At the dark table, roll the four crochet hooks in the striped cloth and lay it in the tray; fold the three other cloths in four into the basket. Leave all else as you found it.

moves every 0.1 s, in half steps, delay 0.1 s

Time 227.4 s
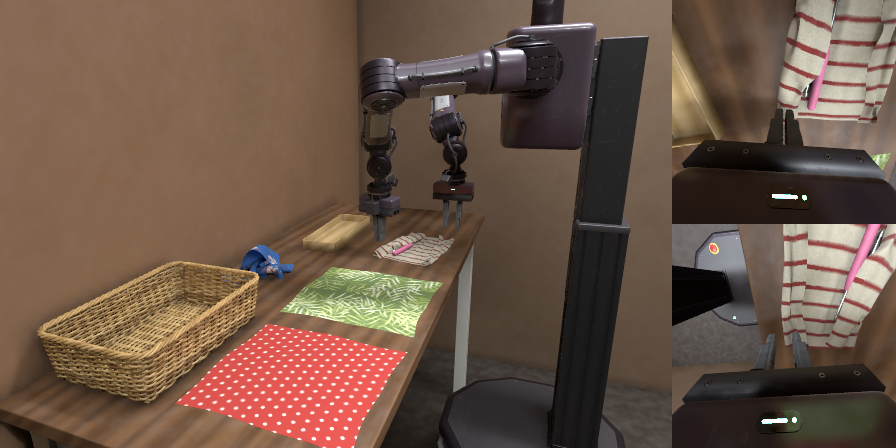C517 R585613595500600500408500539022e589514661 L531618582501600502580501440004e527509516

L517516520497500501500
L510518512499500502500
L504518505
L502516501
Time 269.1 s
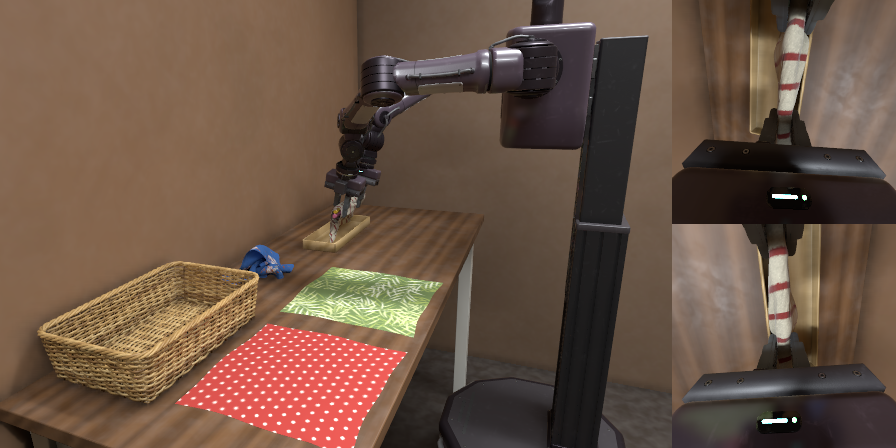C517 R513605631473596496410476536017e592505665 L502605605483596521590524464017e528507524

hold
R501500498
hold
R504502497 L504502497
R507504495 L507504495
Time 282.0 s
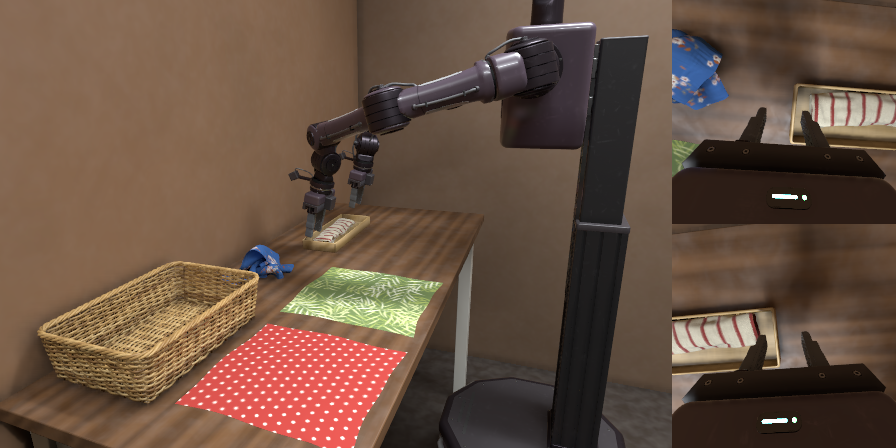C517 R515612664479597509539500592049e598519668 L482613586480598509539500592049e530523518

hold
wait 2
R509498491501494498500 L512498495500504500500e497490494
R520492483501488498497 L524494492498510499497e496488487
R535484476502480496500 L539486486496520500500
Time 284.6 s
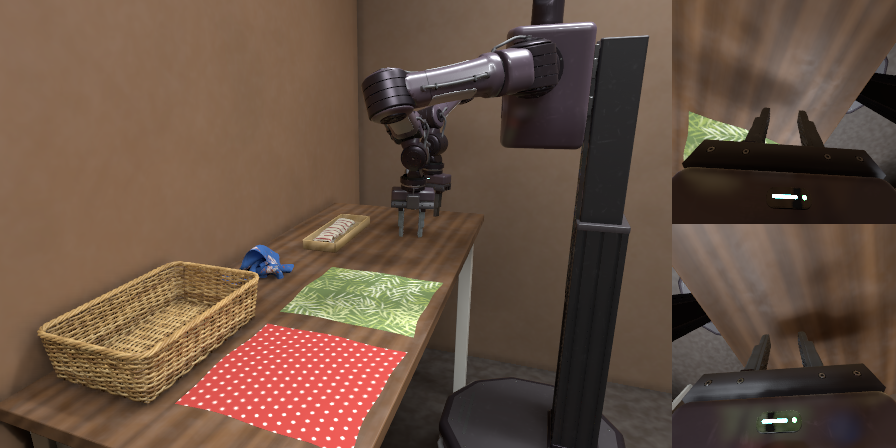C517 R573609614496600500421497562039e607516676 L551609563497600503599503486039e528515497

R549504458500468496500e468492479 L558504480497530496500e498496517
R537504467499476497500e472488481 L546504486496524498500e494486524
R524502479501486498500e478488486 L530502491498516499500e496486521
R514502491501494498500e489496492
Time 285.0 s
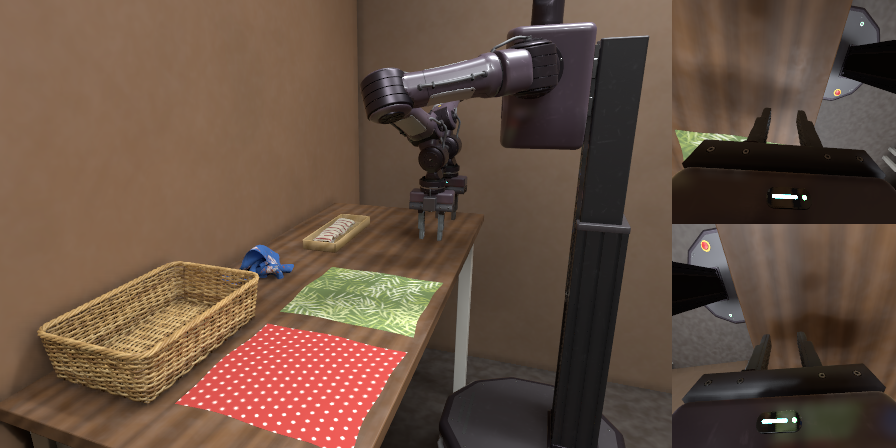C517 R583610605499600500409499542036e600514672 L563610559500600501593501464036e527514501

Re498500499 L504502497
hold
hold
hold
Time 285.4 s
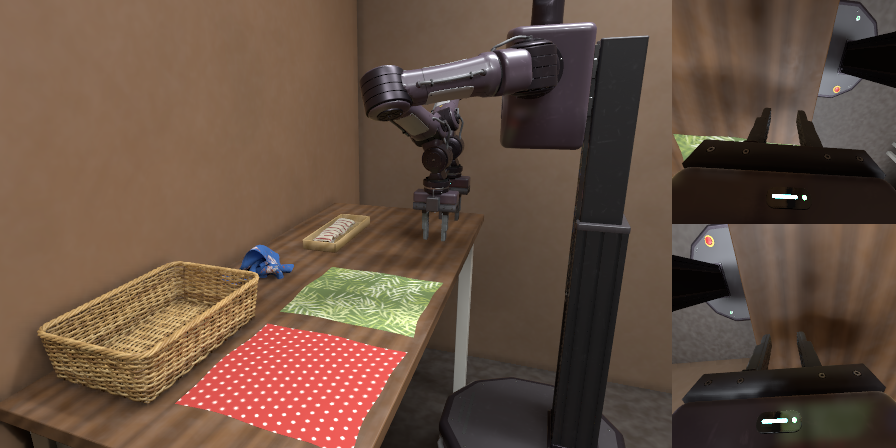C517 R585610604500600500408500539036e599514670 L565610558500600500592500461036e527513501

hold
hold
hold
R501504498
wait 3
B500502500
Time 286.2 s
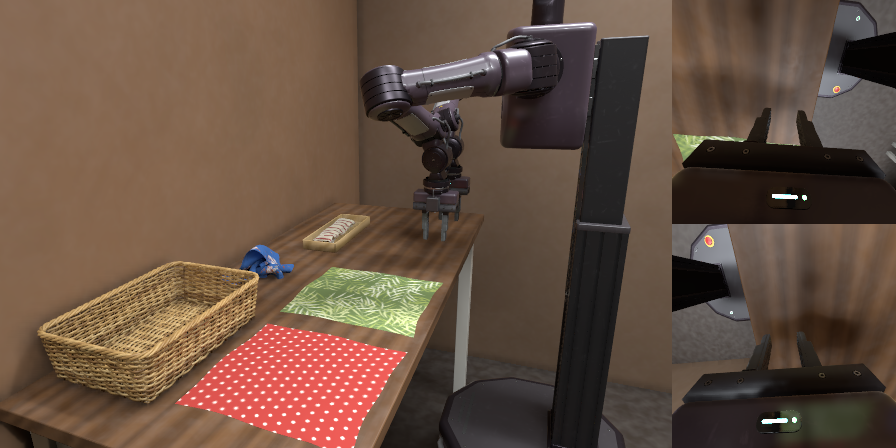C517 R584610604500600500408500539036e599514670 L565610558500600500592500461036e527513501

B499509500
B499518500
B498528500
B498537501
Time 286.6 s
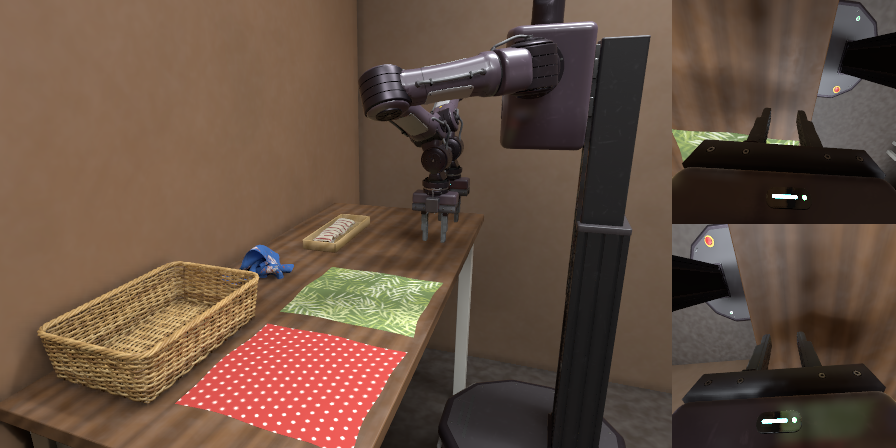C517 R583610600500600500408500539036e598514667 L564610553500600500592500461036e526513498

B497545501
B497551501
B496556501
B496559501
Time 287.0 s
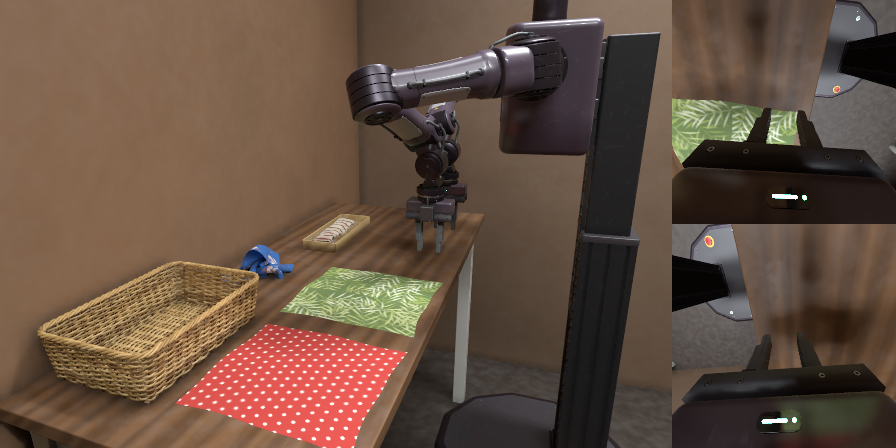C517 R576610579500600500408500539036e591514649 L557610533500600500592500462036e520513479

B496561501
B496562501
B496561501
B496559501
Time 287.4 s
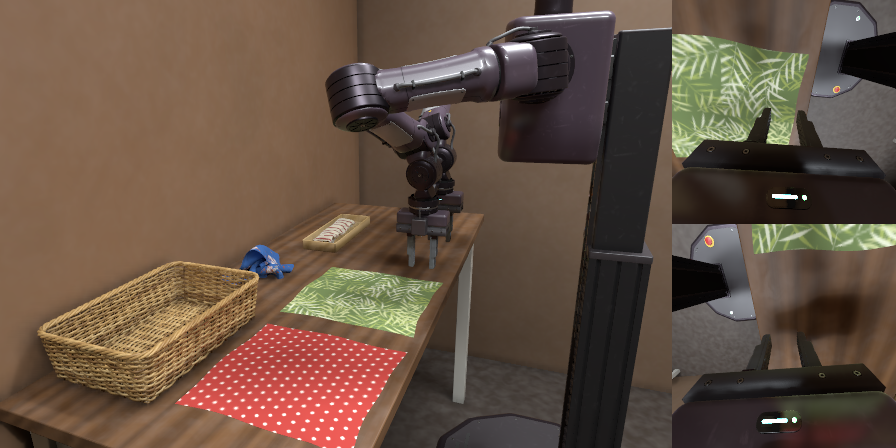C517 R567610553500600500408500539036e582514623 L548610507500600500592500462036e511513453

B497556501
B497551501
B497545500
B497537500
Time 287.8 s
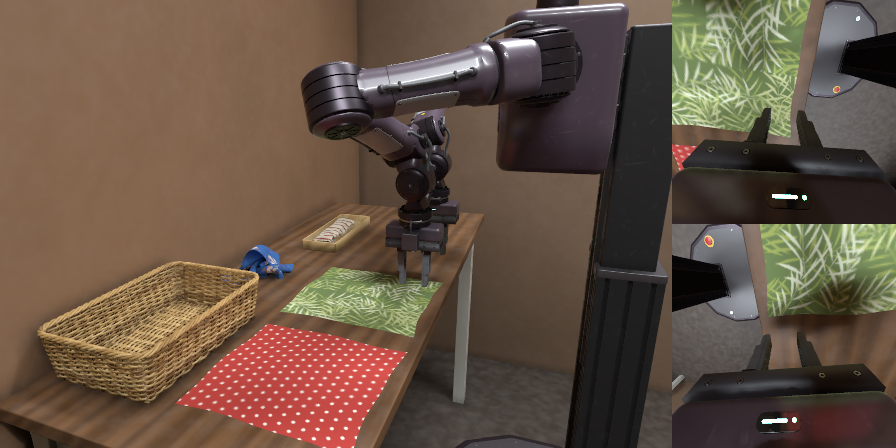C517 R558610530500600500408500539036e573514599 L540610483500600501593500462036e503513429

B498529500
B499520501
B500510501
hold
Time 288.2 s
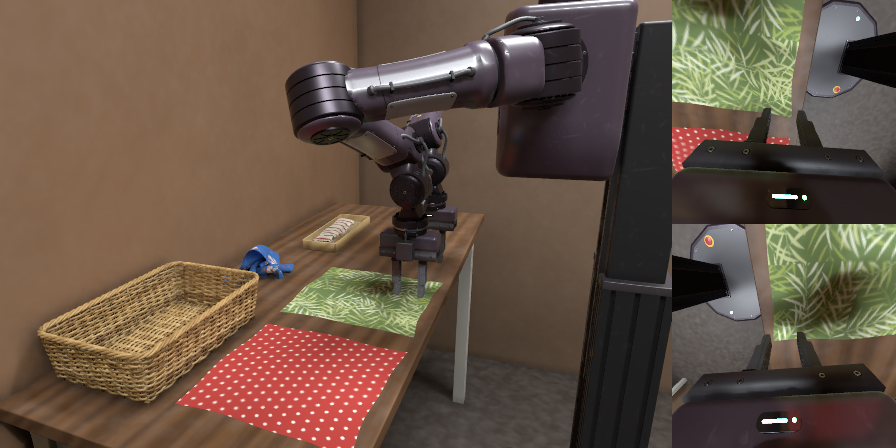C517 R555610518500600500408500538036e569514586 L536610472500600501593500462036e499513416

hold
hold
hold
hold
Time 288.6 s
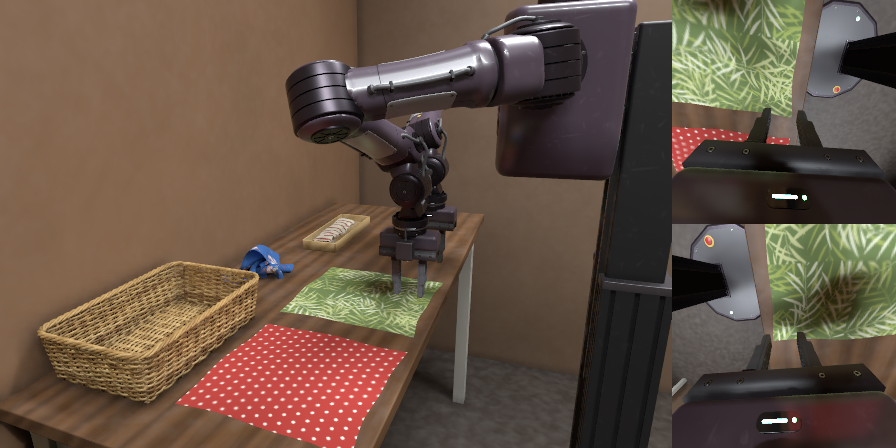C517 R555610519500600500408500538036e569514585 L536610473500600500593500462036e499513416

hold
hold
hold
R503514499 L500514500
R503530499500500500497 L498530499500500500497
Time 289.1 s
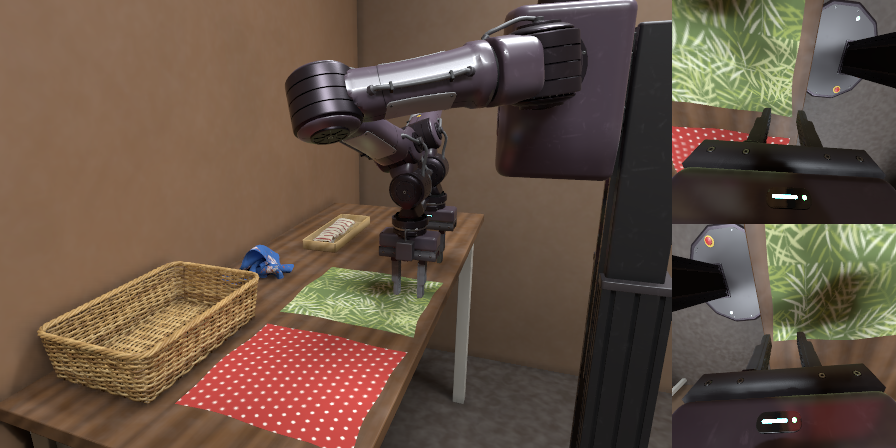C517 R555610519500600500408500538036e568514585 L536610473500600500593500462036e499513416

R504546500 L498546499
R504556500 L496556498500502500500
R504554500 L496554498
R504544500 L498546499
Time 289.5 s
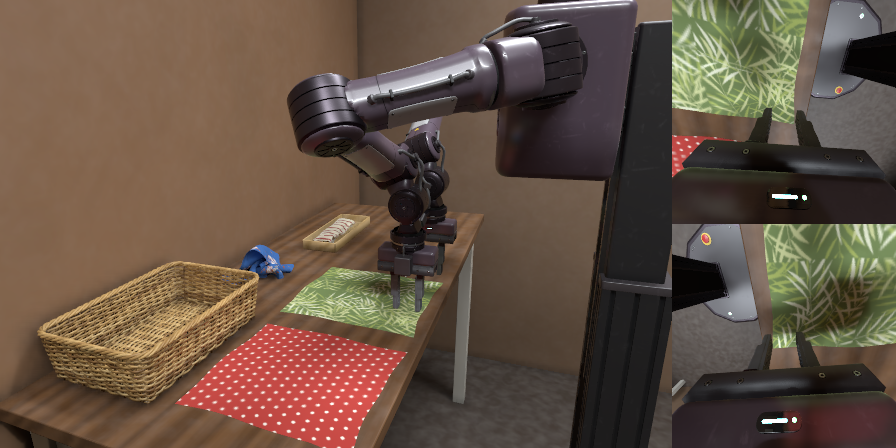C517 R555619519500600500408500538033e569519584 L535619473500600500592500462033e500518416

R504532500 L500532500
R503522499 L502520501
R500514500 L503514499
R500510500 L501510498
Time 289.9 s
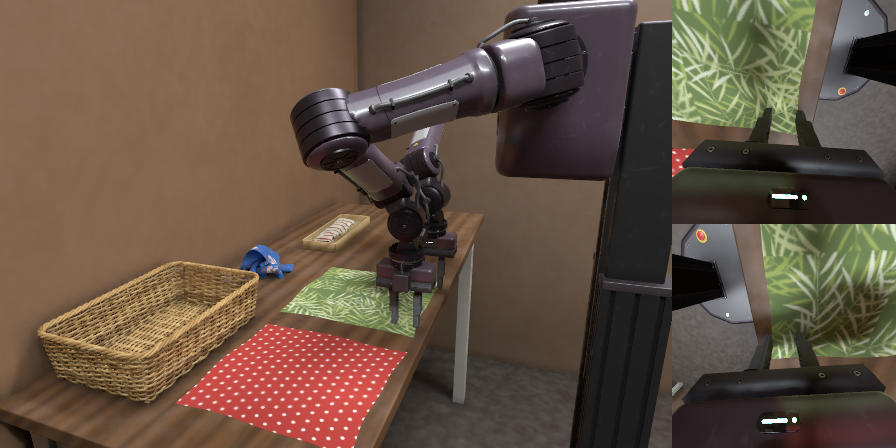C517 R556627519500600500408500539033e569523583 L535627473500600500592500462033e500523416

L500506500
L500506500500500500497
hold
L501504498500500500490
L501504498500500500490
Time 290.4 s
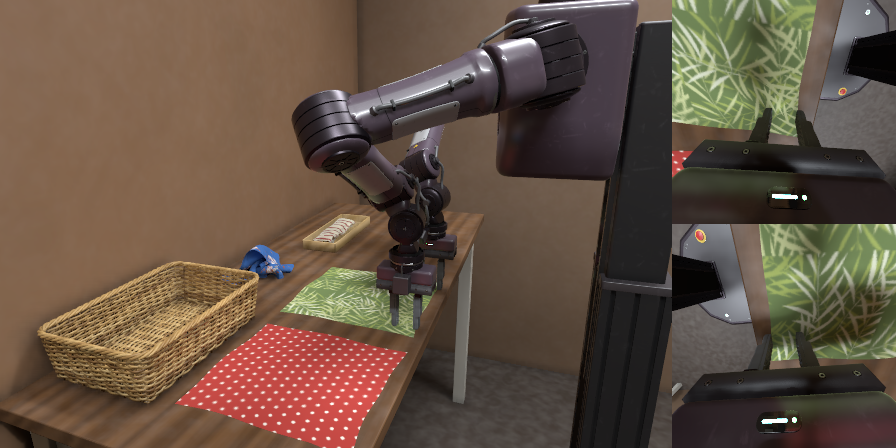C517 R556627519500600500408500538033e570524583 L535627473500600500592500461033e501523417

L500504500500500500497
L503504499500500500509
hold
hold
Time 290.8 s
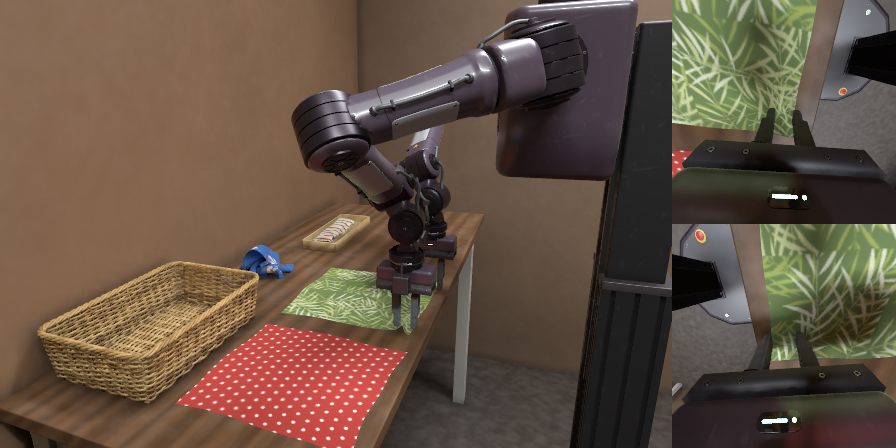C517 R556627519500600500408500538033e570524583 L535627473500600500592500461030e501523417

hold
R503506499500500500496 L501504498500500500496
L500504500
R500506500
R500506500500502500496
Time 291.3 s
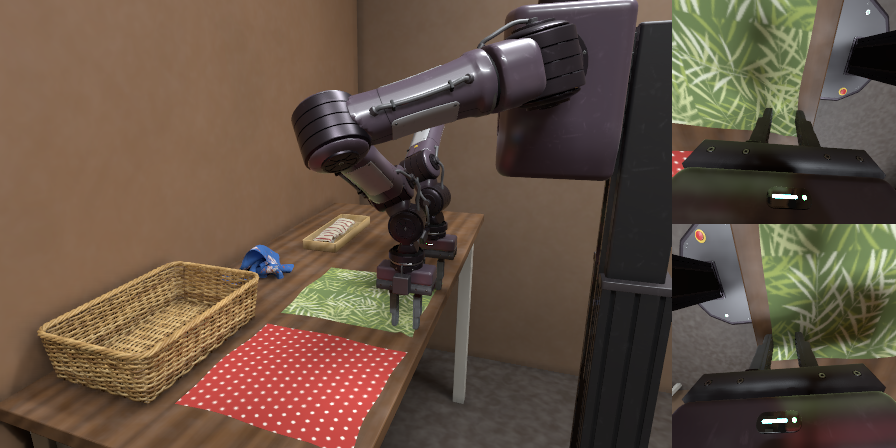C517 R556627519500600500408500538029e570524583 L535627473500600500592500461029e501523417

L501504498500500500497
hold
hold
hold
R502506501500500500496 L500504500500500500496
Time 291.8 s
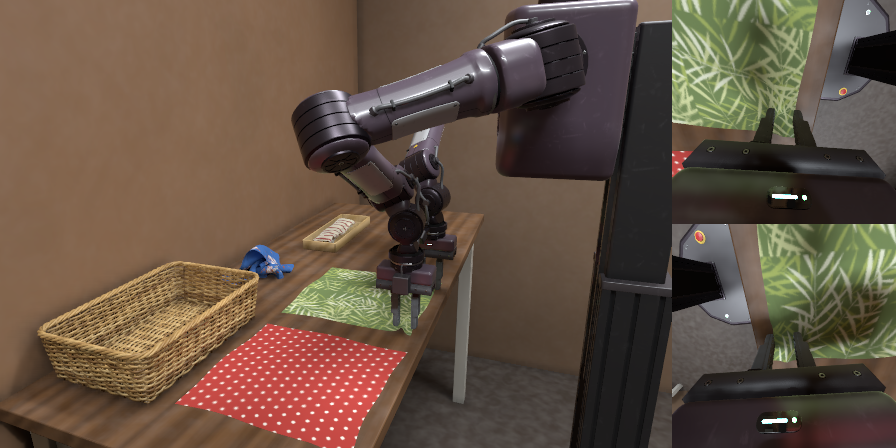C517 R555627519500600500408500539027e570524583 L534627473500600500592500461026e501523417

R499506502 L497504501
R497506501500500500496 L496504500500500500496
R495506502 L495504502e499494506
R494506503500500500496 L495504502500500500496
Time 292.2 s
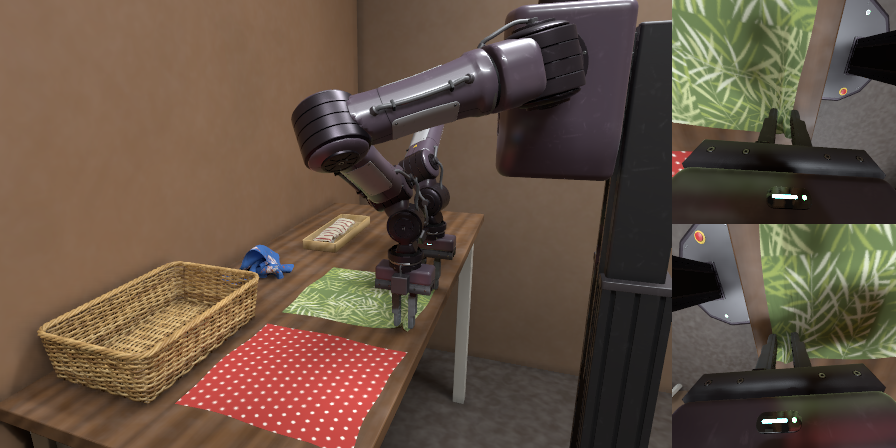C517 R555627519500600500408500539019e570524584 L534627473500600500592500461018e501523416

R494506503 L492504503
R494506503500500500496 L492504503500500500496
R491506504 L490504502
R493506505500500500497 L492504503499500502497
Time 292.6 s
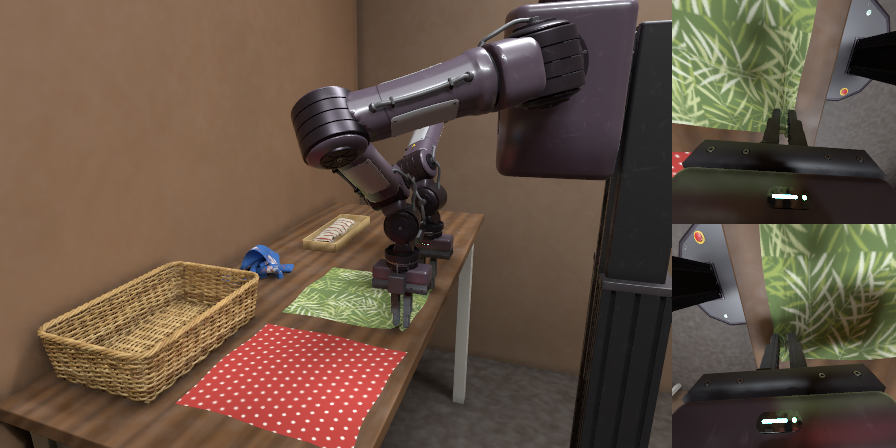C517 R553627520500600500408500538012e570523584 L532627474500600500592500461010e500522417

R495506504 L495506502
R496506503500502500497 L498506499500498500497
hold
R499506502502500501497 L499506497
